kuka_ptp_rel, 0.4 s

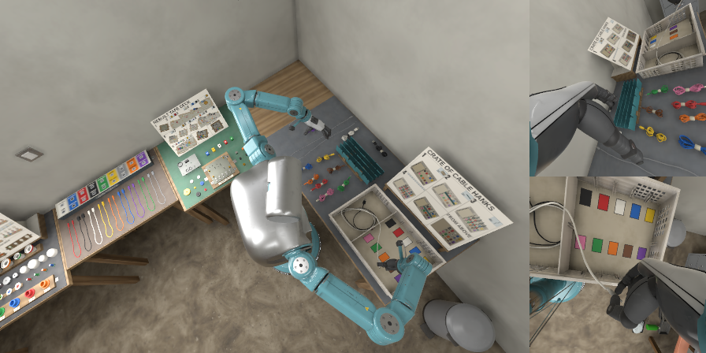R joints 102 60 -119 96 102 -79 52, 363 -336 192, -76 24 -61, 55 -26 -79, 0, tips 18 35 107, 19 54 108, 7 45 63. L joints 44 106 -46 133 98 -41 -3, 348 345 308, 0 0 -100, -83 56 0, 96, tips 15 12 123, 21 -106 124, 4 -106 125. Torso joints 376. Base. Camera 61 -287 1450, -3 41 -91, 94 -31 -17

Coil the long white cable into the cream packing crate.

R: PTP_REL {A1 -6.80, A2 -5.57, A3 -2.47, A4 1.34, A5 13.67, A6 -3.90, A7 19.45}
L: PTP_REL {A1 -0.02, A2 0.01, A3 -0.05, A4 0.00, A5 -0.03, A6 0.06, A7 -0.02}
